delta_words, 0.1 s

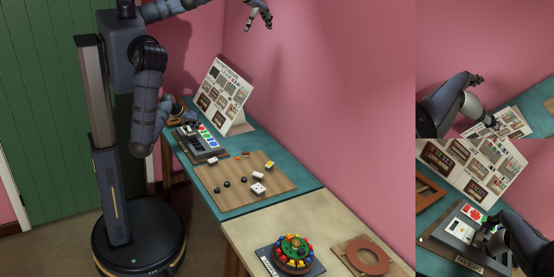R -55 968 1469, 7 100 3, 90 -8 42, 20, tips 15 28 124, 24 63 125, 6 64 125, -10 40 66, -21 39 59. L 237 482 1551, 0 100 0, -91 0 -41, 96, tips 15 12 123, 21 -106 124, 4 -106 125, -13 -107 122, -28 -104 102. Base. Camera 1853, 2 57 82, 100 -3 0

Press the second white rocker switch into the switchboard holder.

R close 8t500509498i500495499m500496499r500500499l500500500 L right 0 B500500500
